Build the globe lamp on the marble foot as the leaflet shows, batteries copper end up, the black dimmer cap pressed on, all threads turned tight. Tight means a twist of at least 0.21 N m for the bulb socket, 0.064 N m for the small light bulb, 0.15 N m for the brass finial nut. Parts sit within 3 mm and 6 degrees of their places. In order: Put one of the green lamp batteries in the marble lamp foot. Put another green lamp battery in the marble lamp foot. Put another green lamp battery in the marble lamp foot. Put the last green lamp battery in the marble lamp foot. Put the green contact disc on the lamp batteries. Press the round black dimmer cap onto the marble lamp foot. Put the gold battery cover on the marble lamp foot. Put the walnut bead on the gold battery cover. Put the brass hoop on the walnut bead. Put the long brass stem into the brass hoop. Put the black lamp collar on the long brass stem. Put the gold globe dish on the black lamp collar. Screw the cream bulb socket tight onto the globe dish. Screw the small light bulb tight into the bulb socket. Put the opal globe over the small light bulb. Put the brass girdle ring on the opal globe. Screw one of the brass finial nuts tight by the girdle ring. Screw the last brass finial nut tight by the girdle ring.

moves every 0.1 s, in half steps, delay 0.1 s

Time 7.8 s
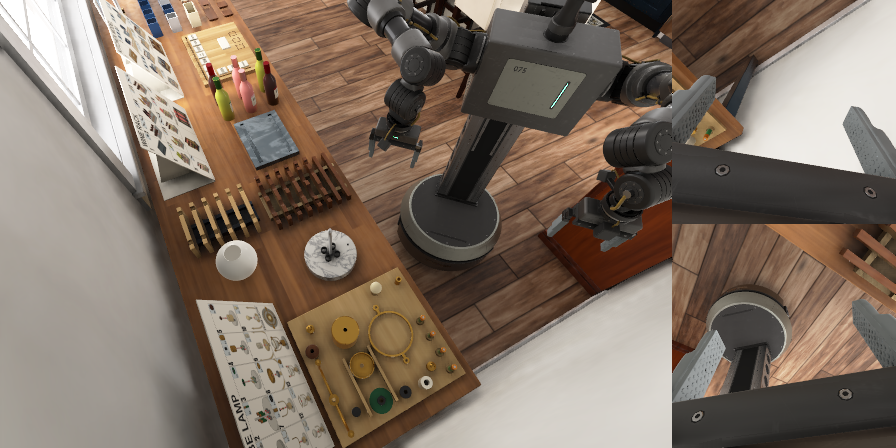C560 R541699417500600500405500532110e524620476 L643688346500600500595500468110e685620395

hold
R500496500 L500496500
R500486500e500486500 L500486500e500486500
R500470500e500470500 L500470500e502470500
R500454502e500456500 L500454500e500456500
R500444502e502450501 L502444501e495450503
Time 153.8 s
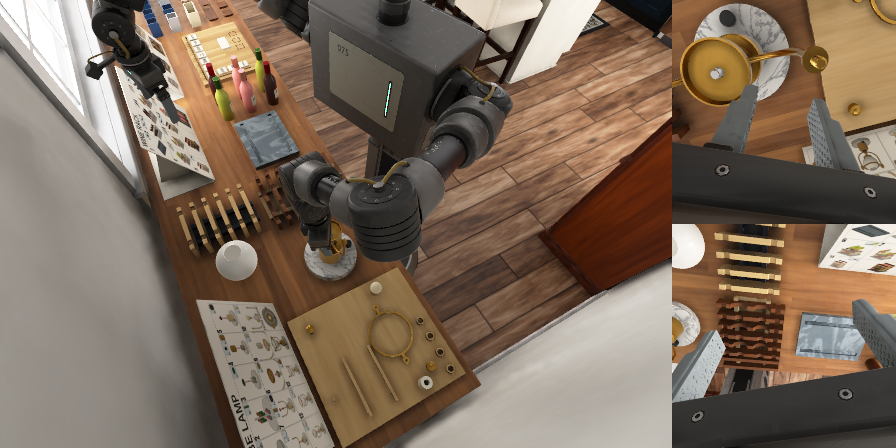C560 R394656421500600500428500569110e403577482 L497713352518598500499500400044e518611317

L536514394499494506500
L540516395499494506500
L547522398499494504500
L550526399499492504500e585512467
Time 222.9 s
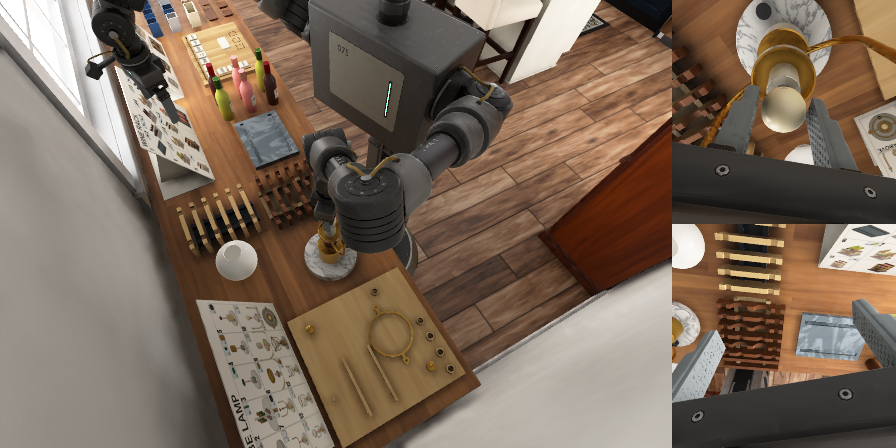C560 R394656422500600500428500569110e403577482 L497711372500600500479500402041e513612321

hold
hold
L500498502500500500490
hold
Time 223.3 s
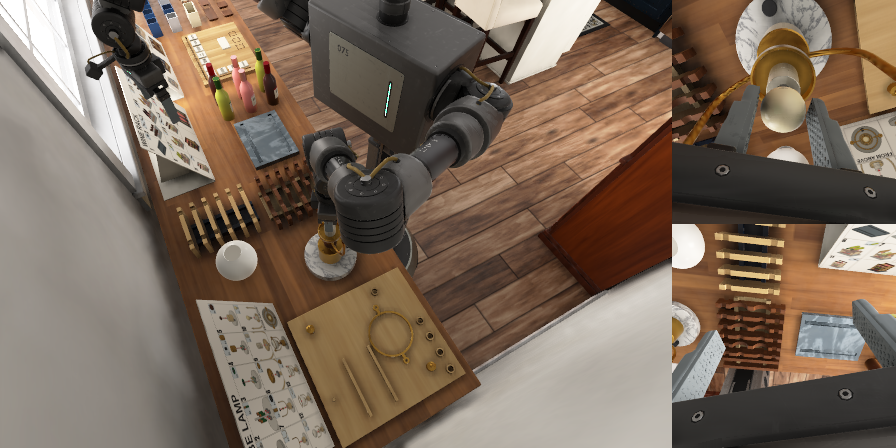C560 R394656421500600500428500569110e403577482 L497711372500600500490500401041e513613321

L500500500
hold
L500500500500512500500
L500500500500534500496
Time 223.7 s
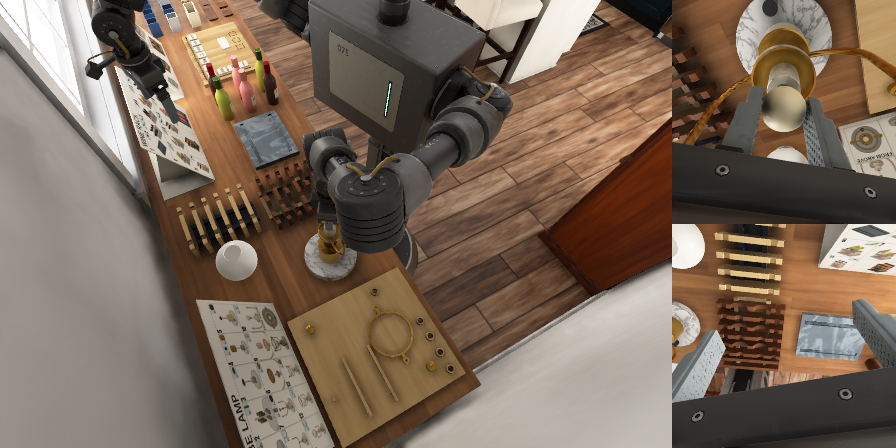C560 R394656421500600500428500569110e403577482 L497711372500600500489500401035e513612321

L500500500500562500500
L500500500500590502500e502498500
L500500500500610502500
L500500500500616500500
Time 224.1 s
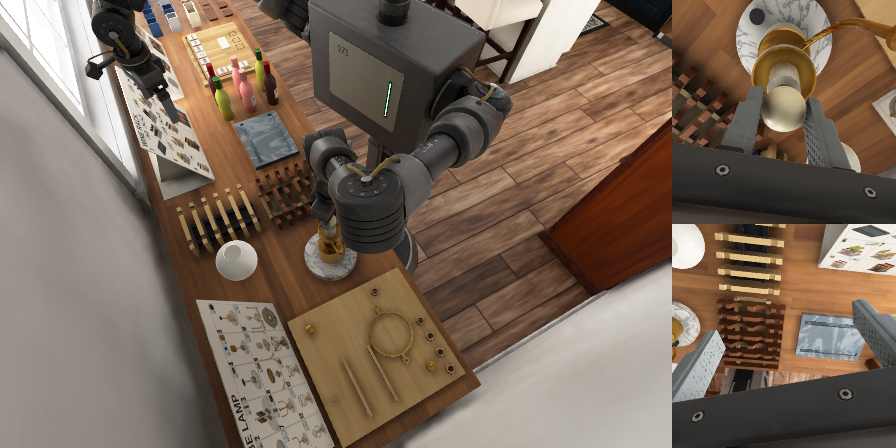C560 R394656421500600500428500569110e403577482 L497711372500600500445500417034e513613321

L500500500500616500500
L500500500500616500500e499498502
L500500500500616500500
L500500500500618500500
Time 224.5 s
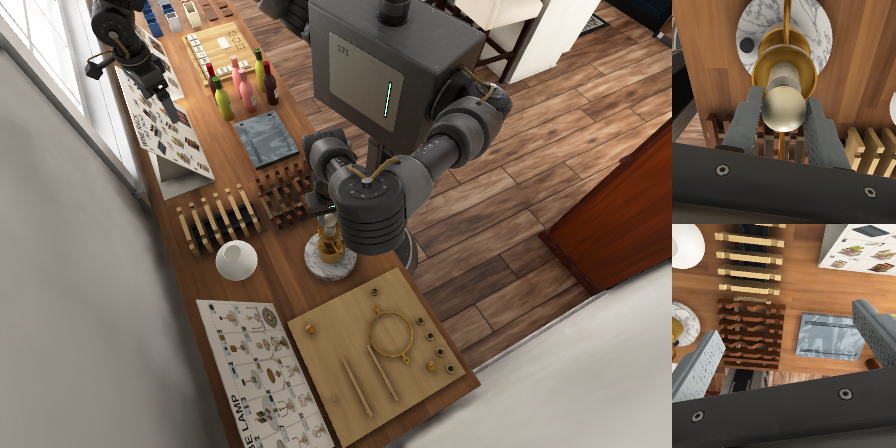C560 R394656421500600500428500569110e403577482 L497711372500600500402500482034e513613321

L500500500500618502500
L500500500500616502500e501500498
L500500502500616502500
L500500502500616502500
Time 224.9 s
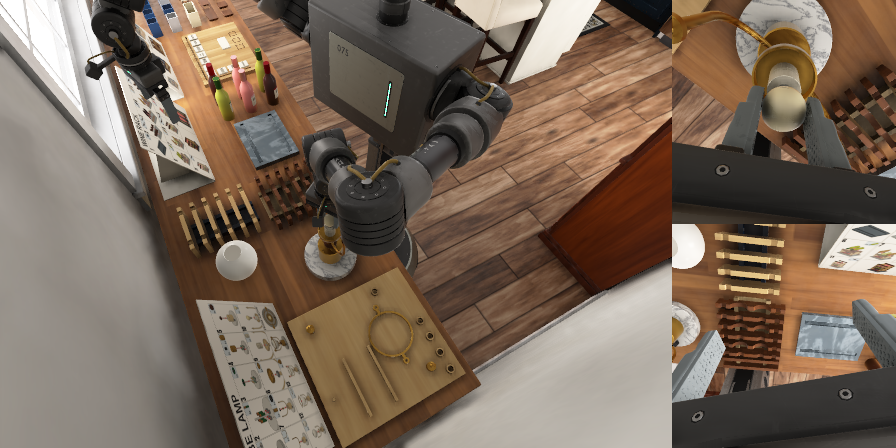C560 R394656421500600500428500569110e403577482 L497711372500600501419500558034e513613321

L502500500500618502500
L502500500500618502500e503500497
L502500500500618500500
L502500500500618500500
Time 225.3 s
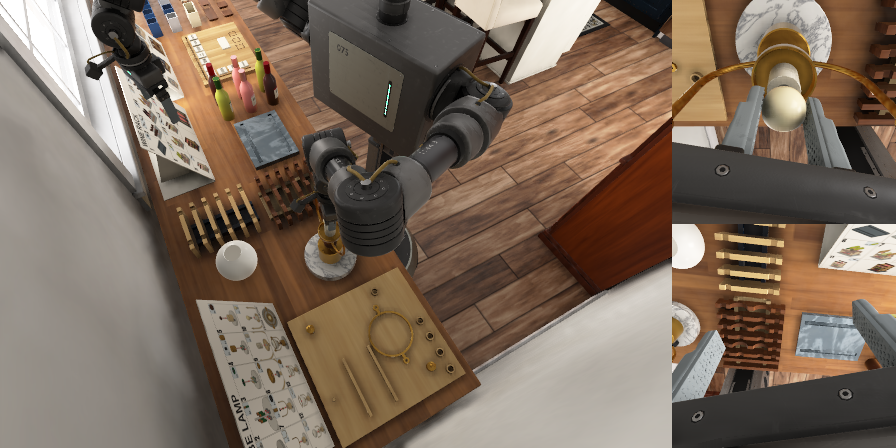C560 R393656422500600500428500569110e403576482 L497711372500600500486500599034e513614321

L502500500500616500500
L502500500500618500500e500498500
L502500500500616500500
L502500500500616500500
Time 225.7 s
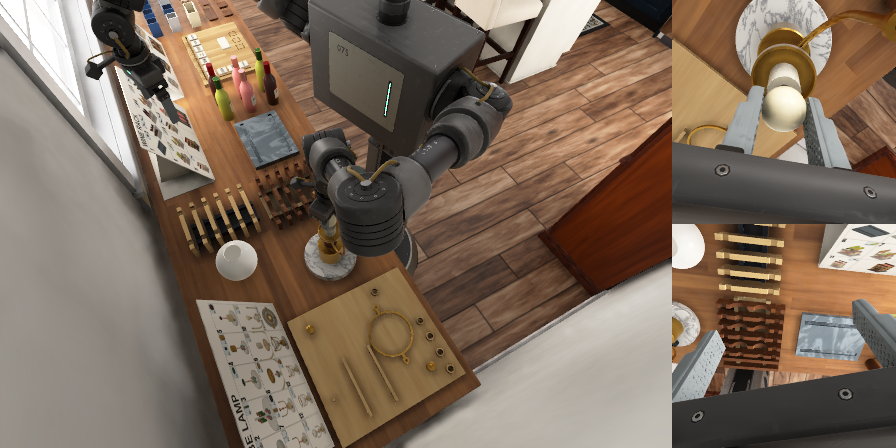C560 R394656422500600500428500569110e403577482 L497711372500600500562500579034e513614321

L502500500500616500500
L502500500500618500500e500498500
L502500500500618500500
L502500500500616500500
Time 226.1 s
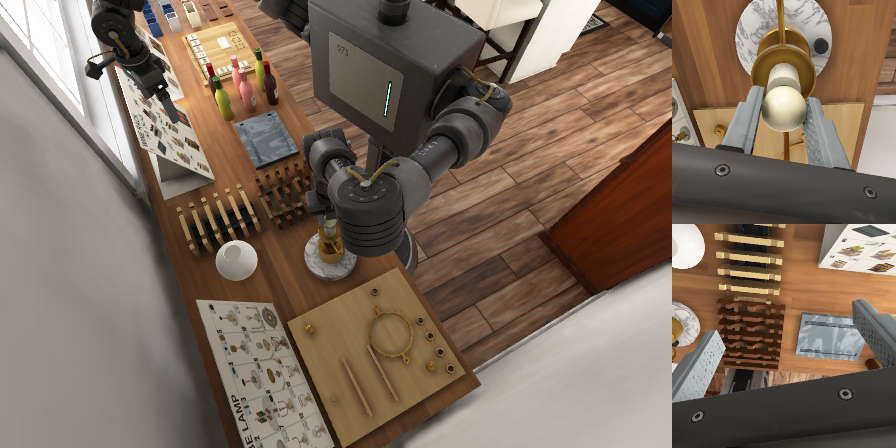C560 R394656421500600500428500569110e403577482 L497711372500600500600500510034e513615321

L500500500500618500500
L500500500500618500500e500500500
L500500500500604500500
L500500500500582500500
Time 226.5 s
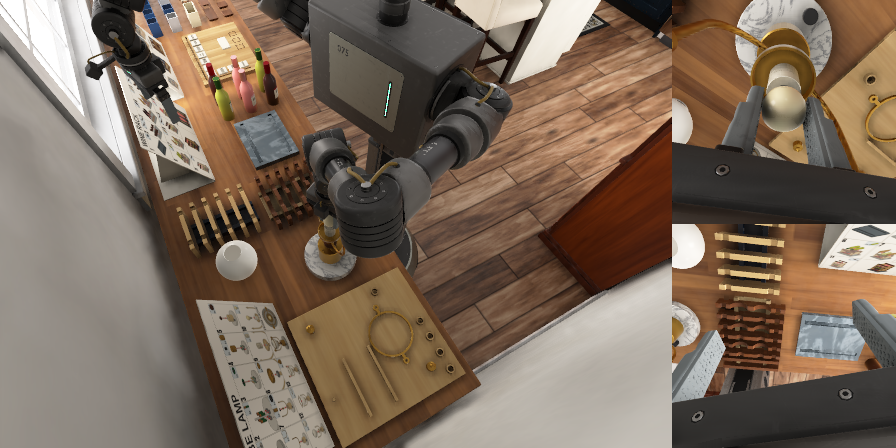C560 R394656421500600500428500569110e403577482 L497711372500600500576500435034e513615321

L500500500500554500500
L500500500500526500500
hold
hold
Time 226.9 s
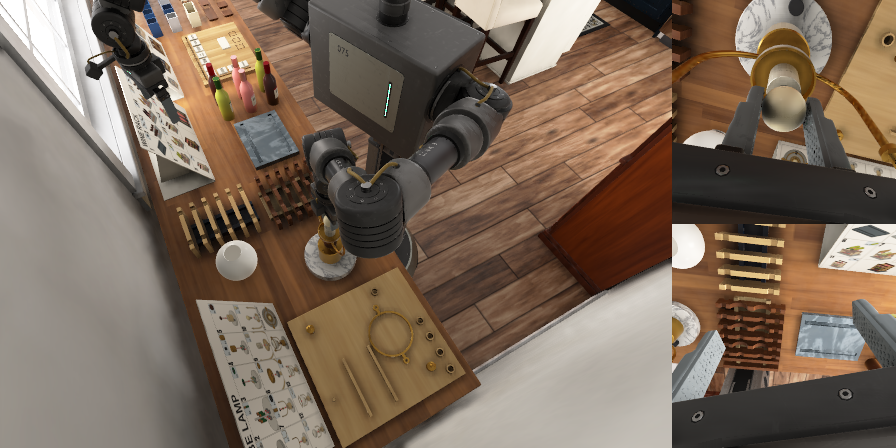C560 R394656421500600500428500569110e403577482 L497711372500600500552500414034e513615321

L500500500500500500510
L500500500500500500507
hold
hold
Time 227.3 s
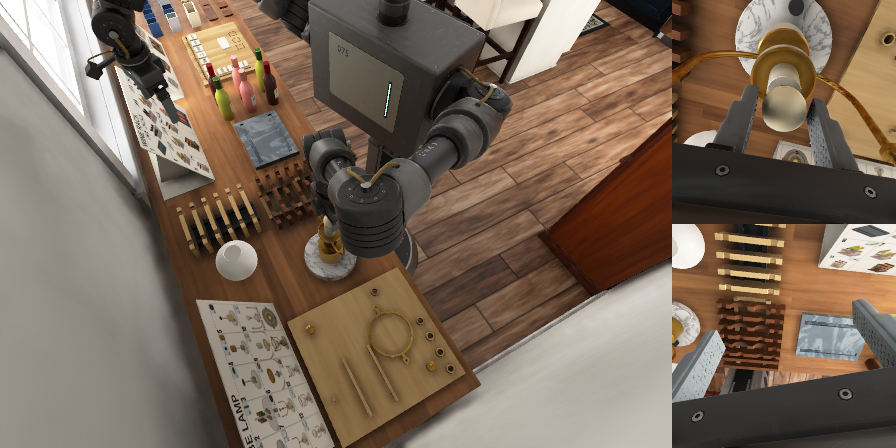C560 R394656421500600500428500569110e403577482 L497711372500600500552500414041e513615321

L502500500500496500500
L502500500500470500500
L500500500500440500500e500494500
L500500500500410500500
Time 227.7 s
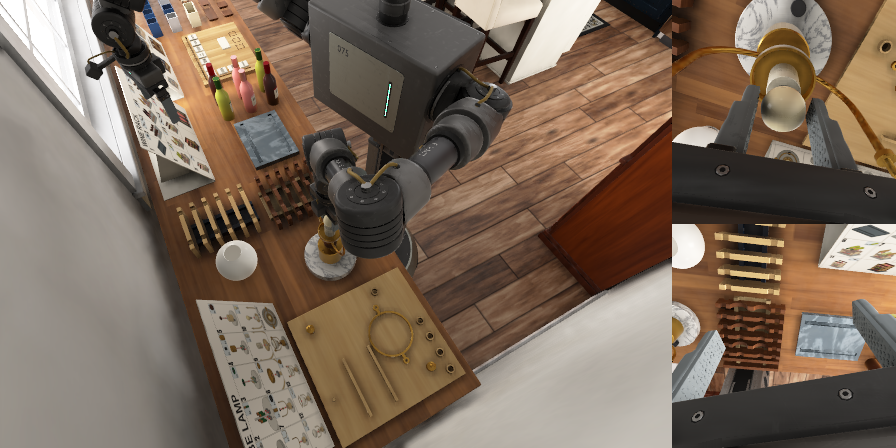C560 R394656421500600500428500569110e403577482 L497711372500600500562500422041e513615321

L500500500500392500500
L500500500500382500500
L500500500500378500500e500496500
L500500500500380500500
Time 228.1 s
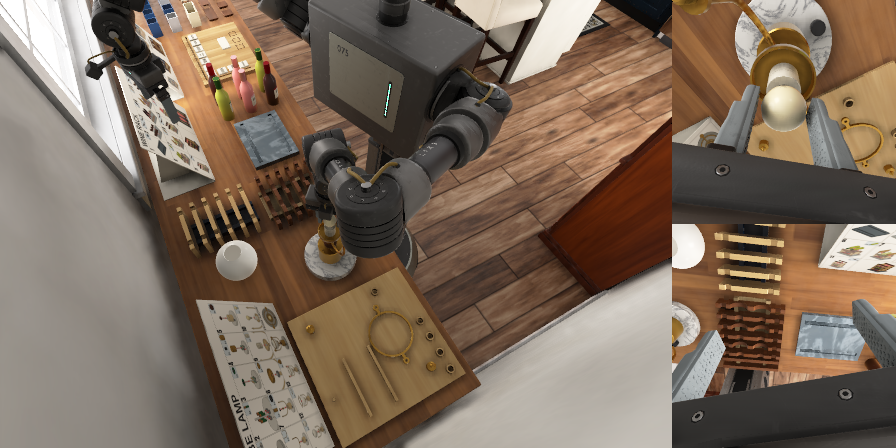C560 R394656422500600500428500569110e403577482 L497711372500600500599500484041e513615321

L500500500500380500500
L500500502500380500500
L500498500500380500500e500494502
L500498500500380500500
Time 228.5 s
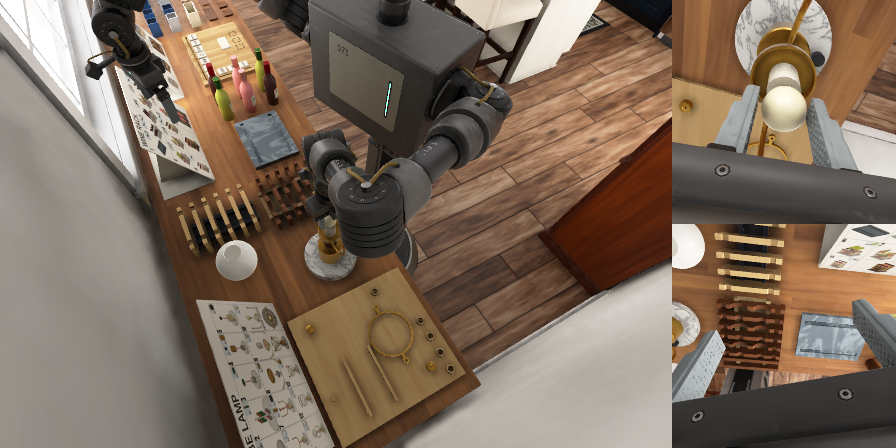C560 R394656421500600500428500569110e403577482 L497711372500600500578499562041e513615321

L500500500500380500500
L502500500500378500500
L502500500500378500500e500496500
L500500500500380500500
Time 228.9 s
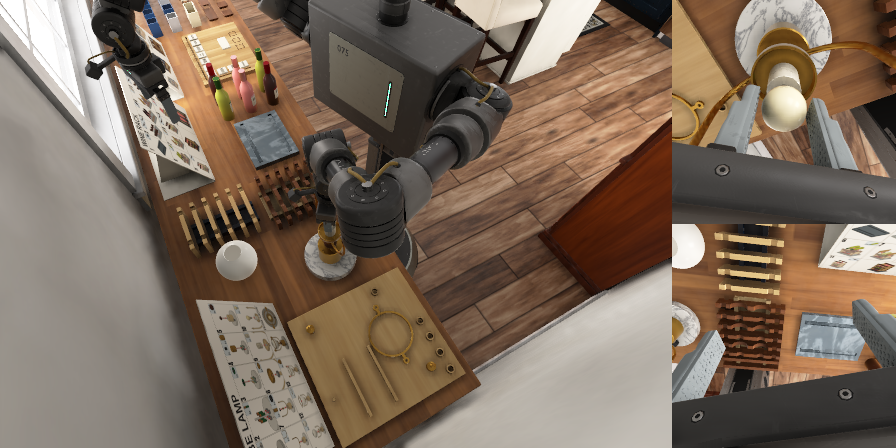C560 R394656422500600500428500569110e403577482 L497711372500600501507499600041e513615320

L500500500500380500500
L500500500500380498500
L500500500500382498500e497494505
L500500500500380500500
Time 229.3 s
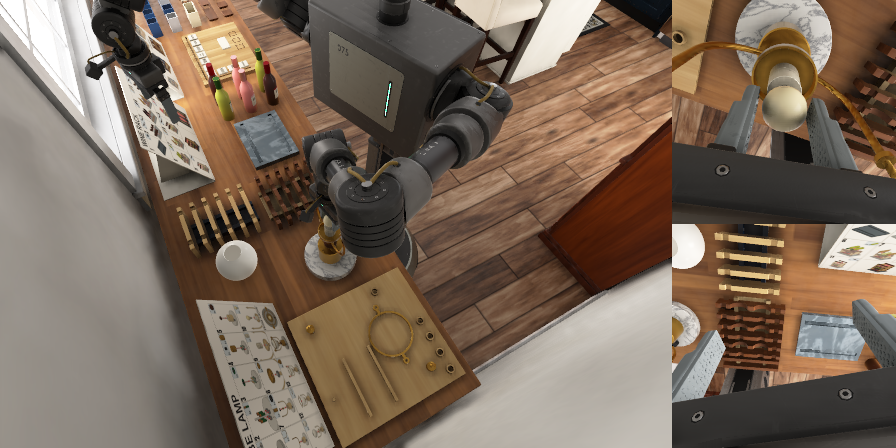C560 R394656421500600500428500569110e403577482 L497711372500600501431500572041e513614320

L500500500500380500500
L500498500500380500500
L502500500500380498500e498496500
L502500500500380498500
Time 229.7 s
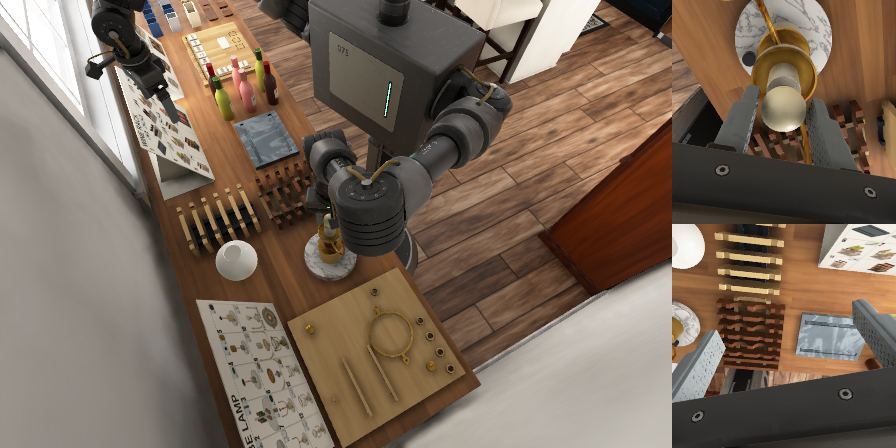C560 R394656421500600500428500569110e403577482 L497711372500600500400500498041e513614321

L500500500500380500500
L500500502500380500500e500496500
L500500500500382500500
L500500500500396500500
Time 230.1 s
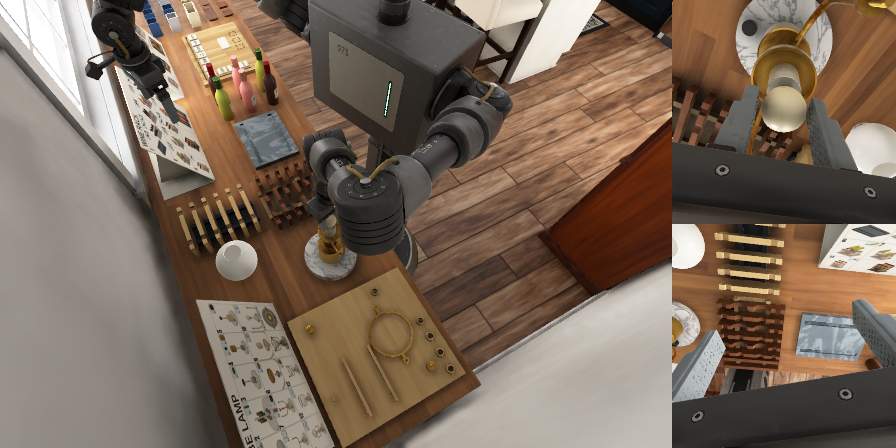C560 R394656421500600500428500569110e403577482 L497711372500600500434500425041e513613321

L500500500500416500500
L500500502500450500500
hold
hold
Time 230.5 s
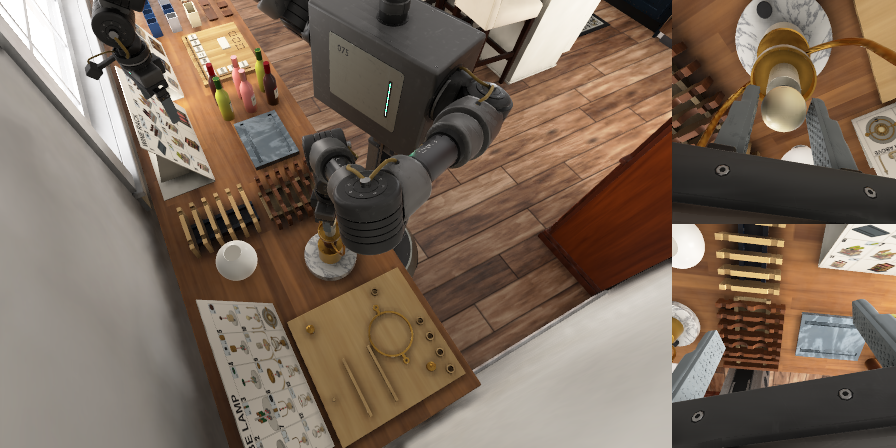C560 R394656421500600500428500569110e403577482 L497711372500600500477500403041e513613321

L502500500500500500490
hold
hold
hold
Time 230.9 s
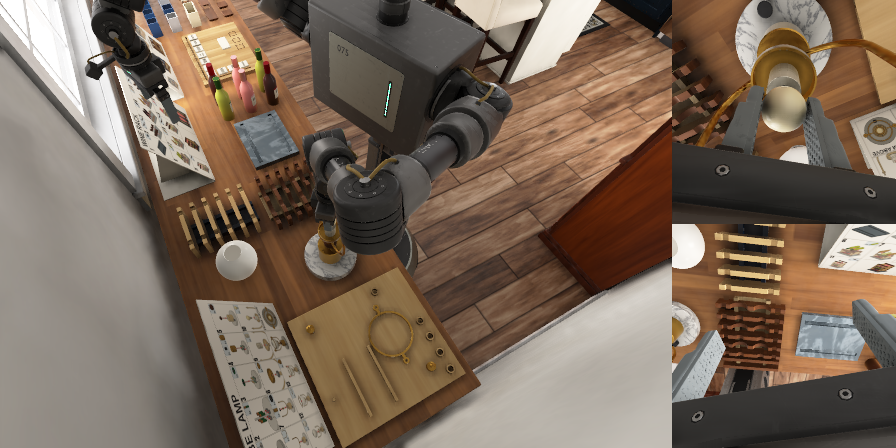C560 R394656421500600500428500569110e403577482 L497711372500600500478500403035e513613321

L500500500500504500500
L500500500500526500496
L500500500500552500500
L500500500500584500500e500496500
L500500500500606500500
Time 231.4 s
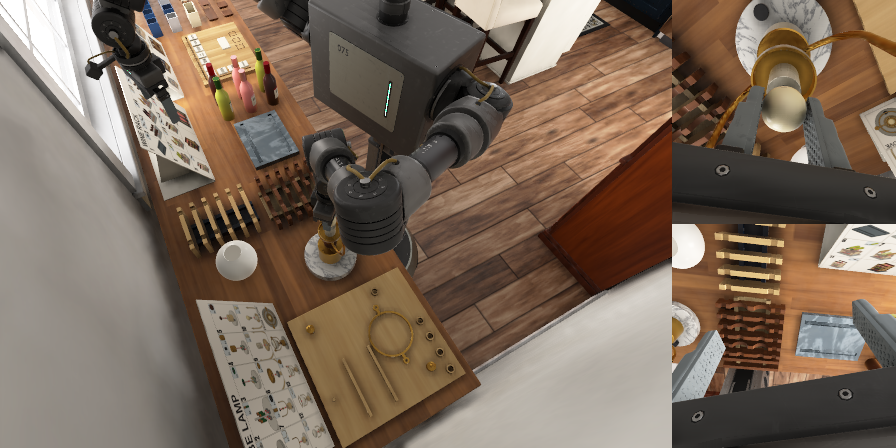C560 R394656421500600500428500569110e403577482 L497711372500600500462500408034e513614321

L500500500500618500500
L500500500500620500500
L500500500500620500500e500498500
L500500500500616500500
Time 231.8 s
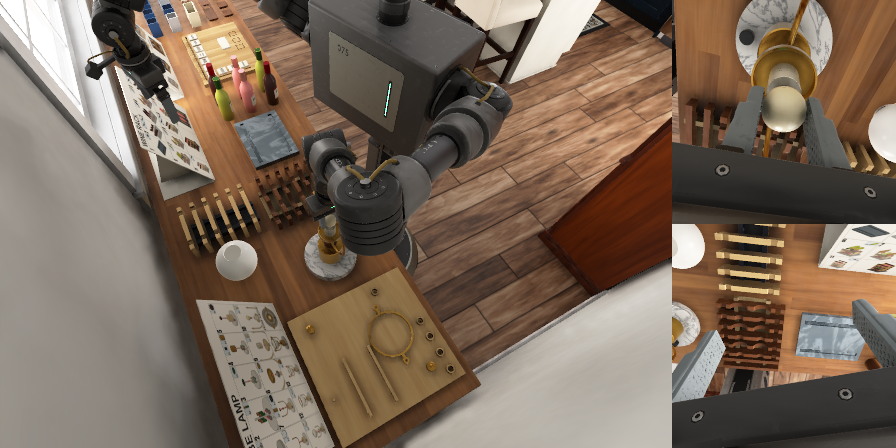C560 R394656421500600500428500569110e403577482 L497711372500600500408500460034e513614321

L500500500500598500500
L500500500500578500500
L502500500500554500500
L502500500500540500500
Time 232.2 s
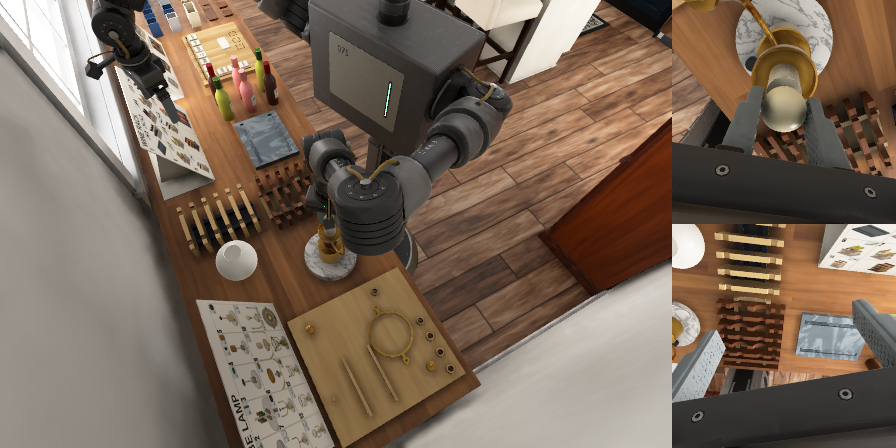C560 R394656422500600500428500569110e403577482 L497712372500600500404500528034e513614321

L500500500500540500500
L500500500500548500500e499494502
L500500500500552500500
L500500500500554500500
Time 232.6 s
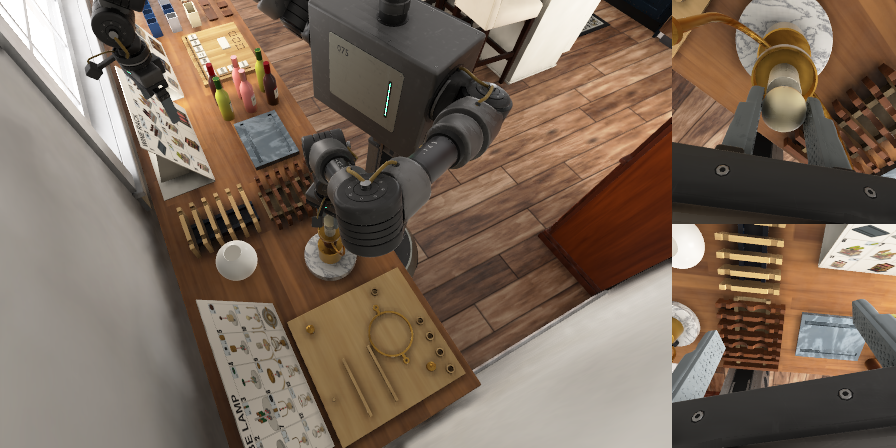C560 R394656421500600500428500569110e403577482 L497712372500600500417500555034e513614321

L500500500500554500500
L502500500500552500500
L502500500500540502500
L502500500500528500500
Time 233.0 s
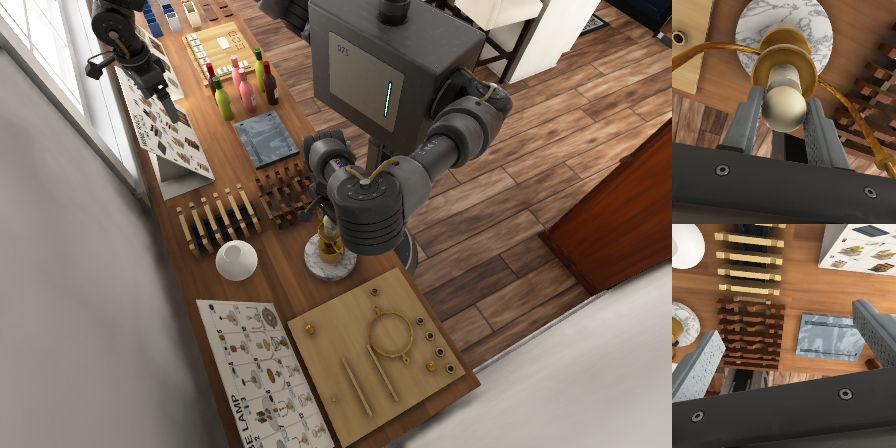C560 R394656421500600500428500569110e403577482 L497712372500600500442500582034e513614321

L500500500500490500500
hold
L500500500500486500500
hold
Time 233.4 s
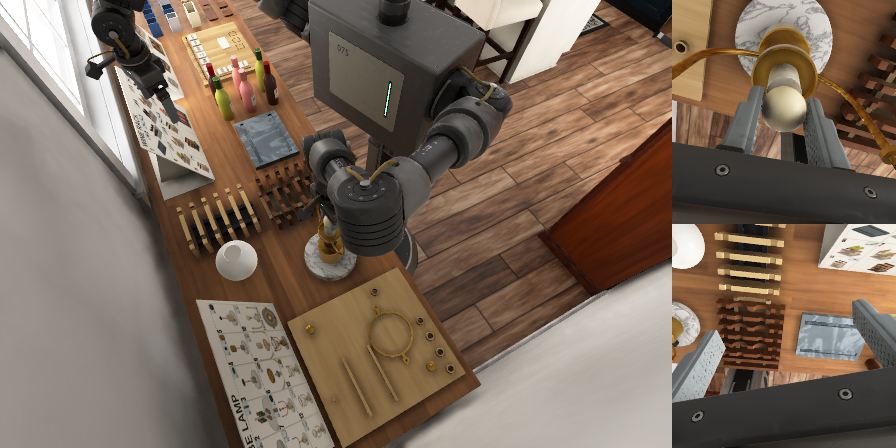C560 R394656422500600500428500569110e403577482 L497712372500600500445500583034e513614321

hold
L500500500500498500510
L500500500500498500507
hold
L500500500500500500500
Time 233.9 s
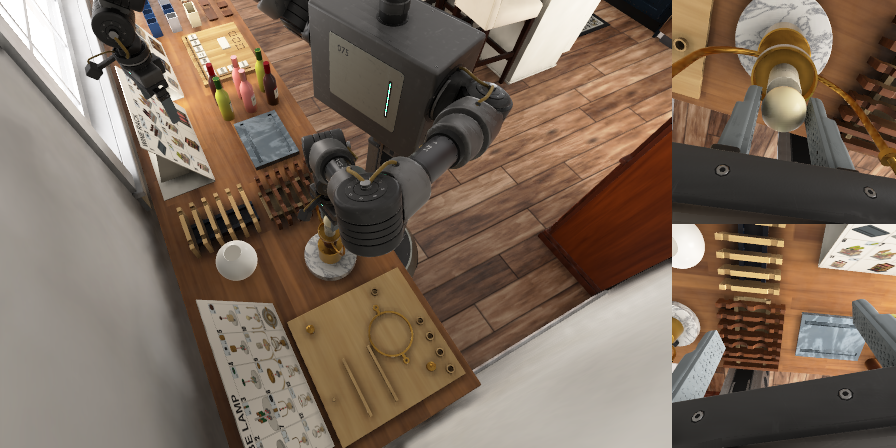C560 R394656421500600500428500569110e403577482 L497712372500600500443500582044e513614321

R501500498500498500460 L500494500
R504498493500496500460 L502484500
R511510479500490500460 L503464497
R522536462500482500460 L506440492
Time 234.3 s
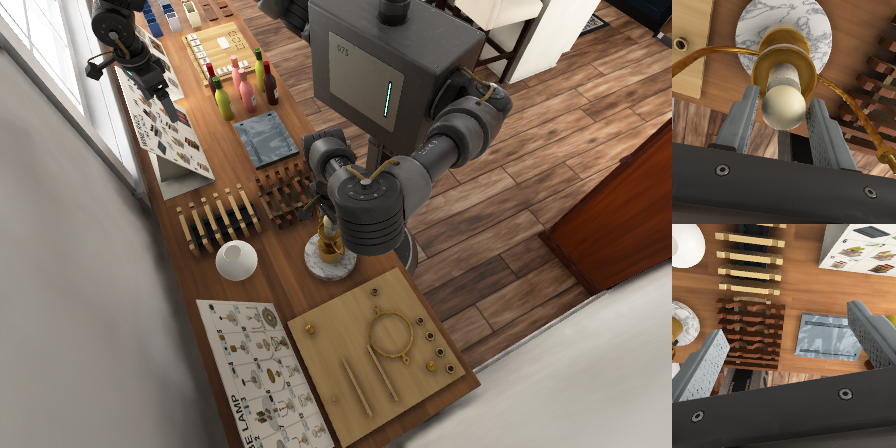C560 R394656421500600500427500568095e403576482 L497710372500600500443500582041e513613321

R530564445500476500460 L515426476
R535580434500470500460 L529424452
R538584429500468500462e492532417 L543436430e603442457
R540584427500466500500e492544416 L553454415e617460449
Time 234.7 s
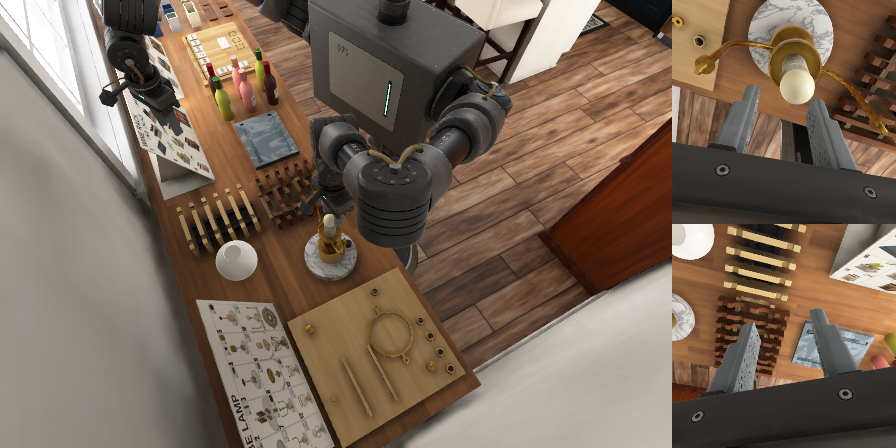C560 R399667412500600500417500556037e401581471 L499697368500600500443500583041e522602318

R540584428498466500500e490558416 L560474407e623484447
R538586429498466500500 L560490407
R536586429498466500500 L558506408
R536586429500468500500 L556522408
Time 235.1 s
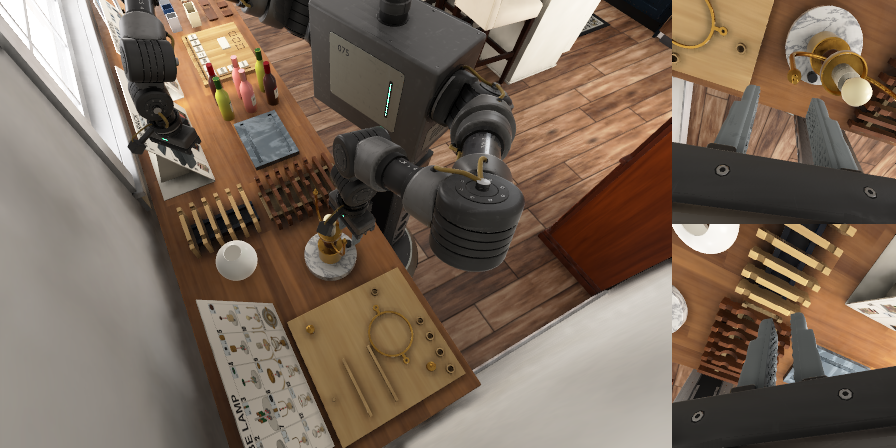C560 R406684397500600500407500536013e399591454 L510691350500600500444499583041e547597307

R538586429500466500500 L556538410
R538586429498466500500 L553552415e589550476
R538586429498466500500 L546566427
R538586429498468500500e537558417 L534578446
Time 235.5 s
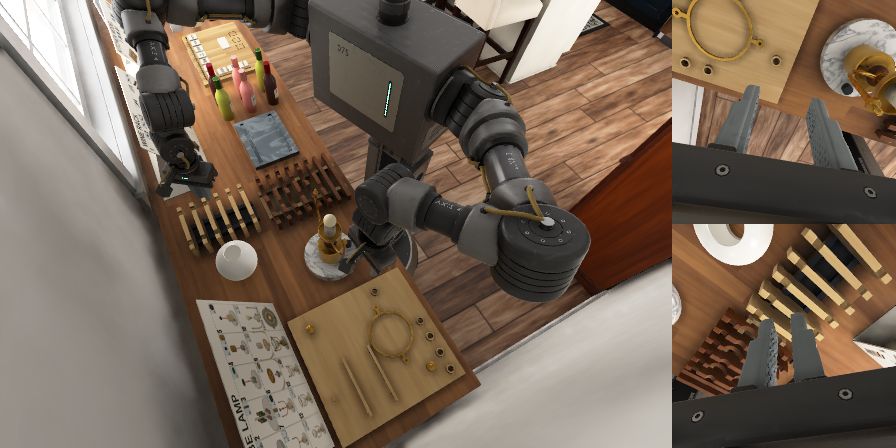C560 R414701383500600501401500513013e402602436 L521697332500600501444499583041e568606300

R535584432498468500500e542560420 L519582469
R533582432498468500500e542566428 L509574486
R529576441500472500500e535576442 L501558496
R524566455500478500500e530566456 L498538500
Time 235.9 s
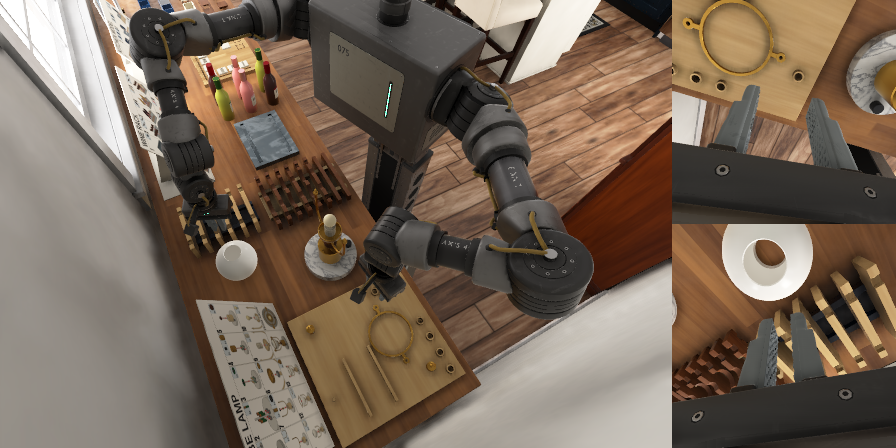C560 R421718369500600500400500491013e410615420 L526713324500600501444500583041e573618297

R516554471498486500500e523546470 L500522502
R507538486498492500500e516526482
R501522498e508516492 L501502504
R500508500e498506500
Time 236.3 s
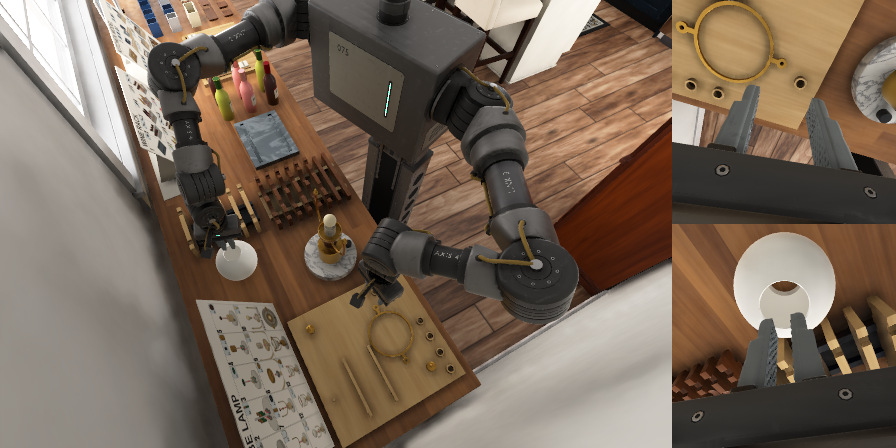C560 R424729362500600500402500479013e415625413 L526719324500600500444500583041e572622297

R500502500e497506503
Re500500500
hold
hold
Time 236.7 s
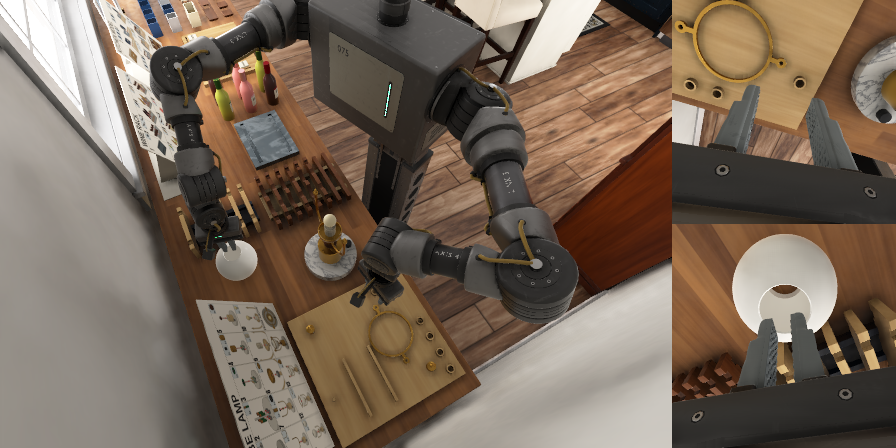C560 R424730362500600500402500479013e415626412 L526719324500600500444500583041e572622297

R500512500 L500500500
R498524500
R498540499e503538497
R498548499e500554498
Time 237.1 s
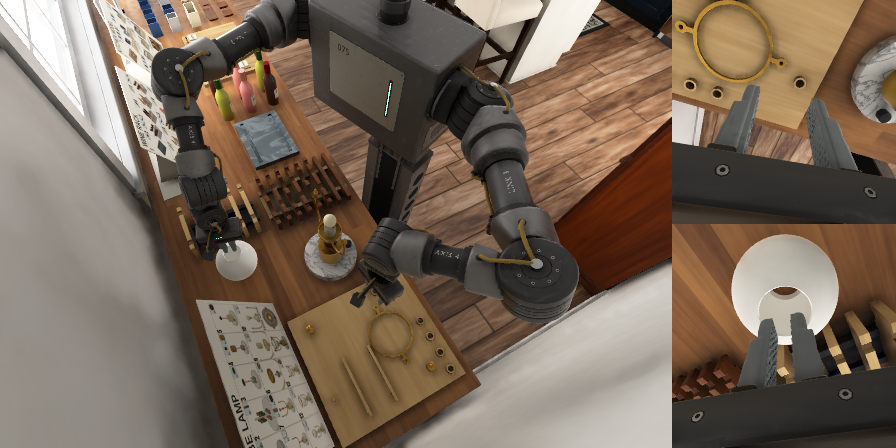C560 R425733362500600500402500479013e416628412 L526719324500600500443500582041e572622297

R500542500
R500528500500500500525
R500514500
R502508501
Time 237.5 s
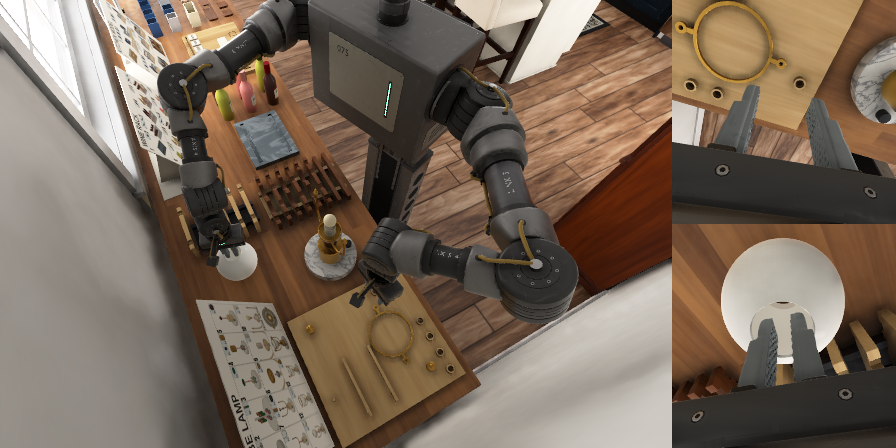C560 R424740361500600500402500479013e416636412 L526719324500600500443500583041e572622297

R500502500
hold
hold
hold
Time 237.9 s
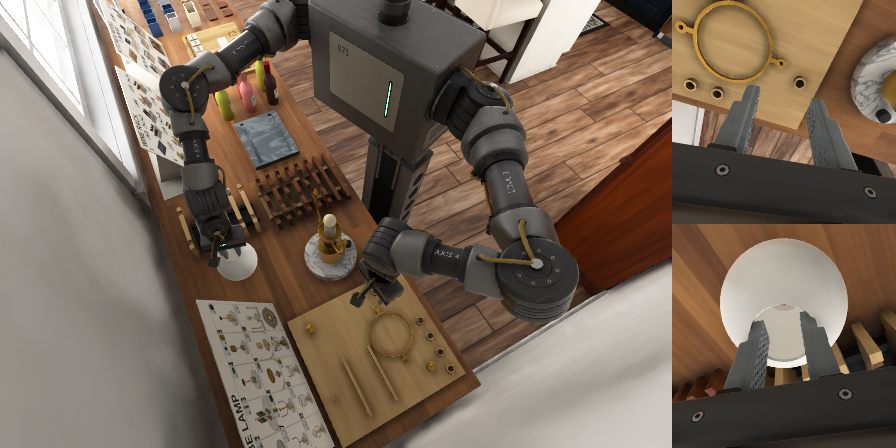C560 R424741361500600500402500479029e416637411 L526719324500600500443500582041e572622297

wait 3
R500488500
R502472501
R515446504
R534428512
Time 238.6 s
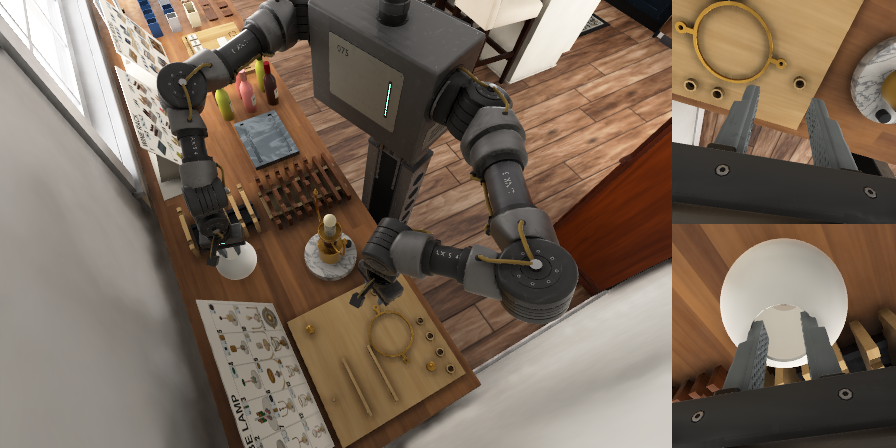C560 R424738361500600500402500479029e416635412 L526719324500600500443500583041e572622297

R554412518
R565408521e499428506
R569404522
R571404522
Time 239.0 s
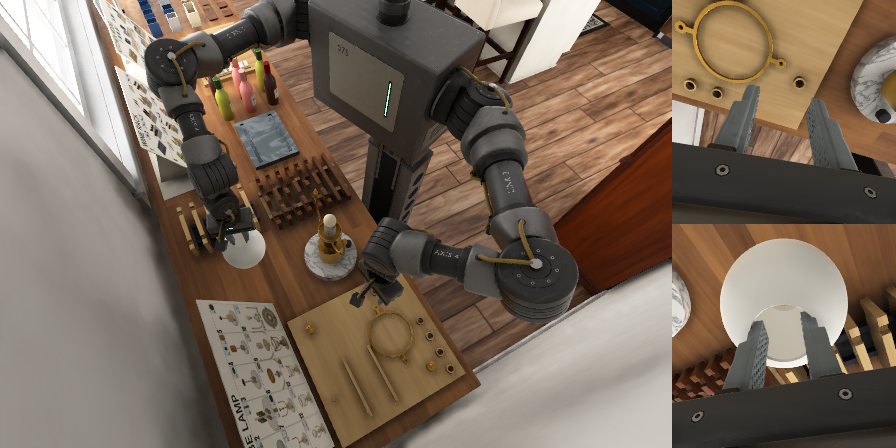C560 R435722365500600500402500479029e414624414 L526719324500600500443500583041e572622297

R572404524
R572406524
R572404524
R572406524e527430502
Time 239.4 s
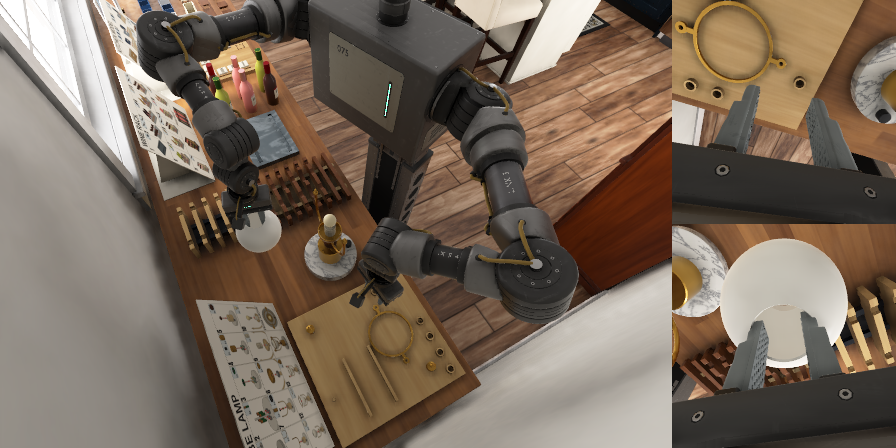C560 R449703369500600500402500479029e416610415 L526719324500600500443500582041e572622297

R571404522
R571406522
R569406522e543420506
R565410521e548414511
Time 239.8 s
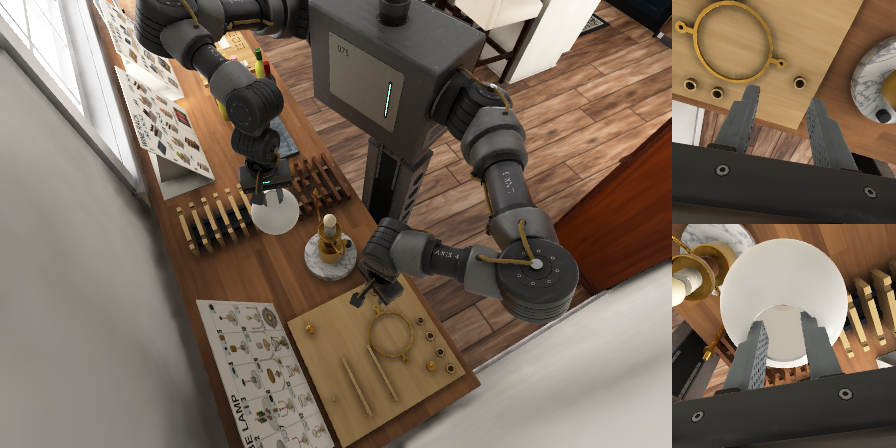C560 R461687373500600500402500479029e422597415 L526719324500600500443500583041e572622297

R549420517e543426514
R533430510
R515448504
R504468501
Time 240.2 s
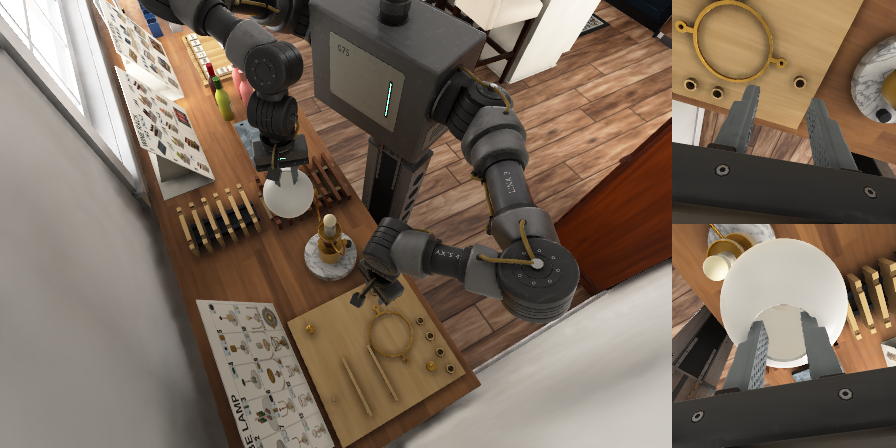C560 R472669376500600500402500479030e429583418 L526719324500600500443500583041e572622297

R500486500
R500494500
hold
hold
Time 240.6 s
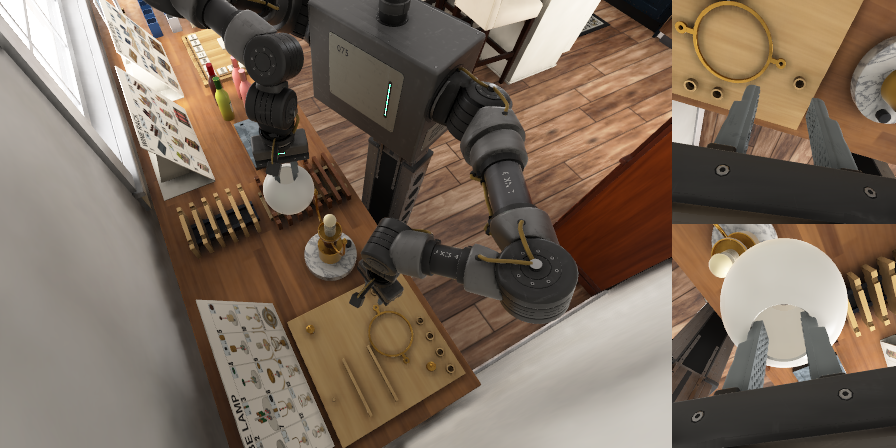C560 R472667376500600500402500479030e430580419 L526719324500600500443500583041e572622297

hold
hold
hold
R510498500
R526498496
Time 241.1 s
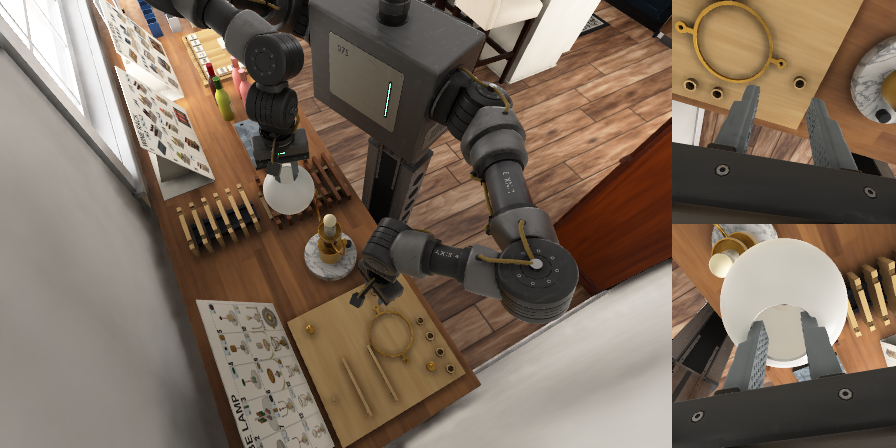C560 R472667376500600500402500479030e430580419 L526719324500600500443500583041e572622297

R553498491
R577498487
R595504485
R600516486e575506455
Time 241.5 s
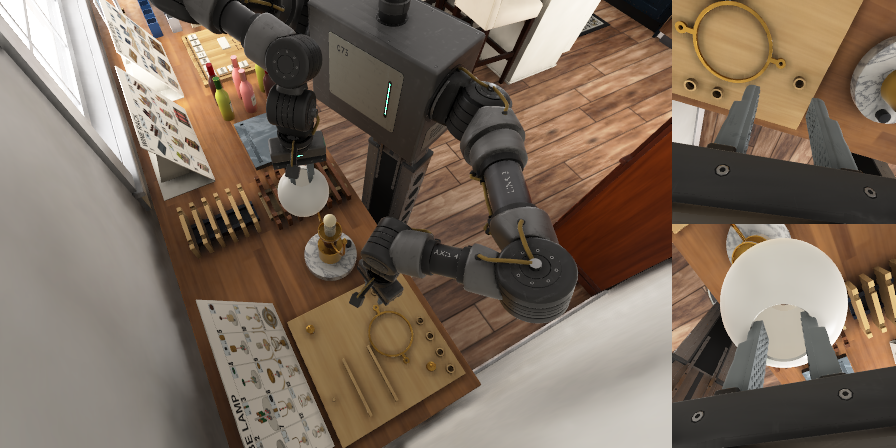C560 R483667374500600500402500479030e436580414 L526719324500600500443500583041e572622297

R576546490
R542576496498500500500
R515586501496500499500
R499580506493500498500
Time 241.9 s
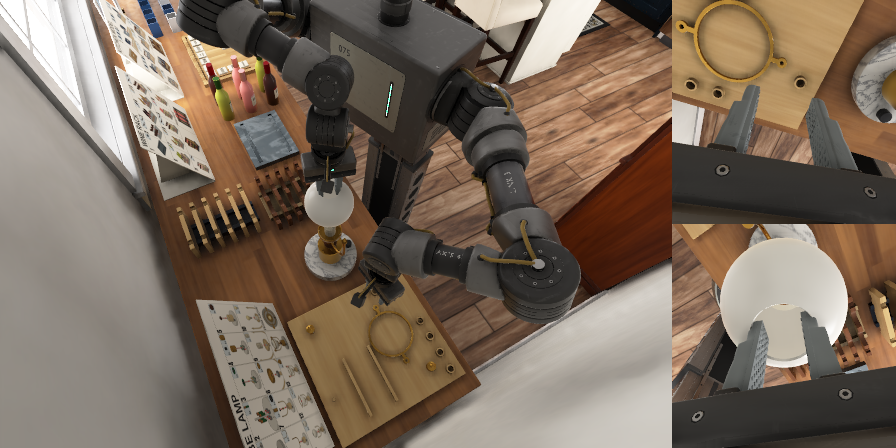C560 R497678372499600500402499479030e447585405 L526719324500600500443500582041e572622297

R496568509491500496500
R498558511489500497500
R500540508491500498500
R499524506e495512497
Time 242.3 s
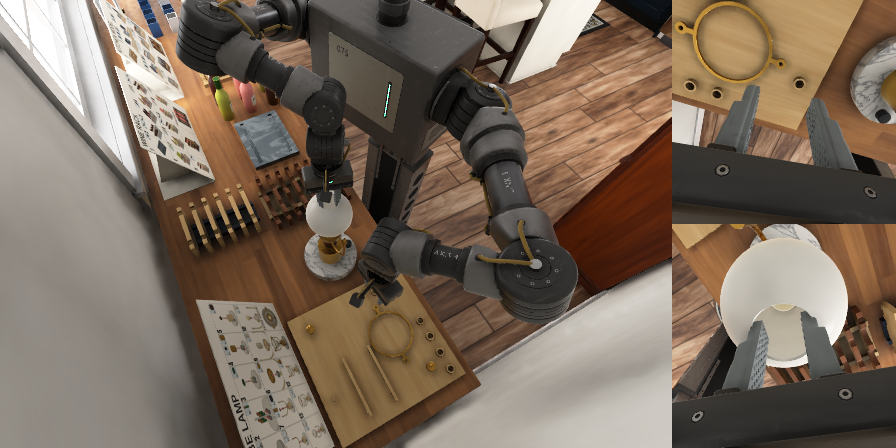C560 R496691373502600493402500479030e445596401 L526719324500600500444500583041e572622297

R499510504498500500500
hold
R500498500
R500498500
hold
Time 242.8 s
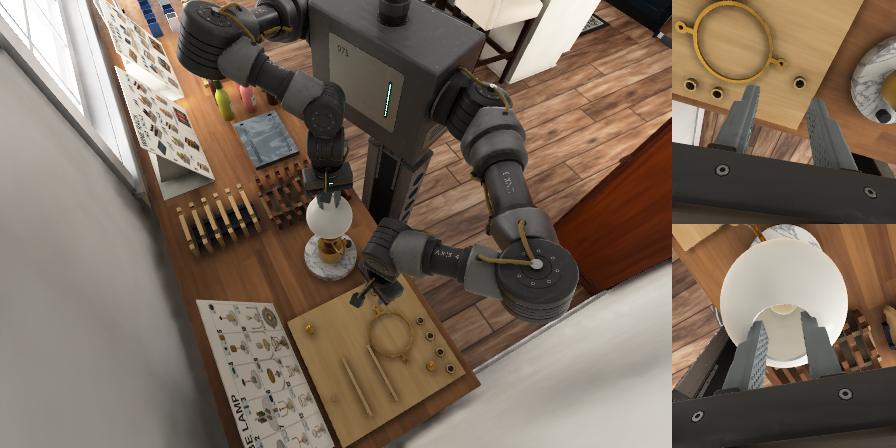C560 R496693374501600492402500479030e444597400 L526719324500600500443500582041e572622297

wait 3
R500502500
R500506500
R500508500
R499506502
R499504504
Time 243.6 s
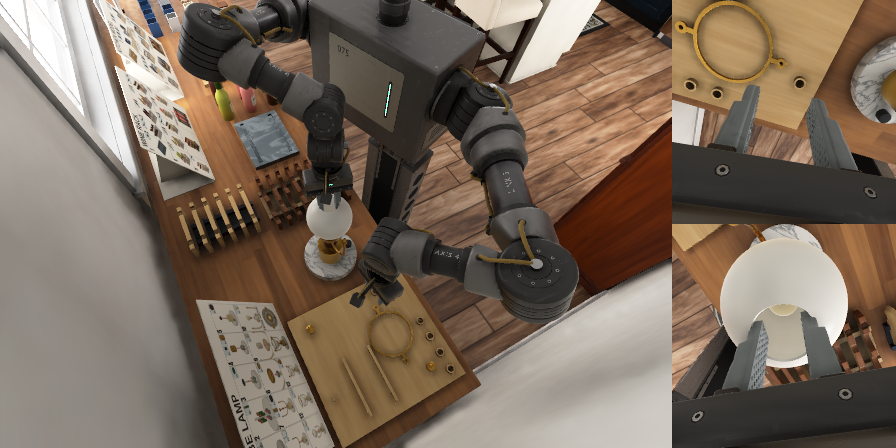C560 R496695374502600492402500479030e444598400 L526719324500600500443500583041e572622297

R499502506
R499502504502500500500
R500502500504500501500
R501504494507500502500
